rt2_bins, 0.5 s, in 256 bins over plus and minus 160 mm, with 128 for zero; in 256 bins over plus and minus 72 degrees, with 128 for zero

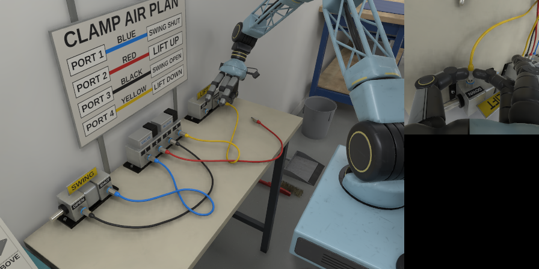R 645 -318 42, -3 56 -83, -2 83 56, 6, tips 0 -17 159, 30 95 176, 0 12 161, -30 95 176. Camera 90 716 726, 44 -68 -58, -84 -54 0

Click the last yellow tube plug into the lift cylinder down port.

0 133 128 128 128 128 128 255 128 128 128 128 128 128 128 128 128 128 128 128
